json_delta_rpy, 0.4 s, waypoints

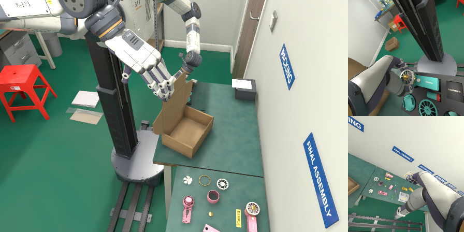R 379 -472 608, 0 0 -100, 100 0 0, 96, tips 15 -12 123, 21 106 124, 4 106 125, -13 107 122, -28 104 102. L 232 109 71, 0 1 -100, 65 76 0, 43, tips 14 -17 124, 24 -75 125, 6 -76 125, -10 -43 56, -22 -42 51. Base. Camera 594 -854 965, -24 64 -73, 93 36 1

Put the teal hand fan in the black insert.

{"right": {"position": {"x": 0.0, "y": -0.2, "z": -0.1}}, "left": {"position": {"x": 0.6, "y": 1.2, "z": -6.9}, "rotation": {"roll": -0.3, "pitch": 0.8, "yaw": 0.6}, "grip": 0.30, "thumb": {"thumb_x": 1.6, "thumb_y": -25.9, "thumb_z": -6.5}, "index": {"index_x": -1.0, "index_y": 14.2, "index_z": -3.1}, "middle": {"middle_x": 0.5, "middle_y": 13.4, "middle_z": -4.1}, "ring": {"ring_x": -0.2, "ring_y": 0.7, "ring_z": 0.3}, "little": {"little_x": 0.4, "little_y": -0.1, "little_z": 0.0}}}
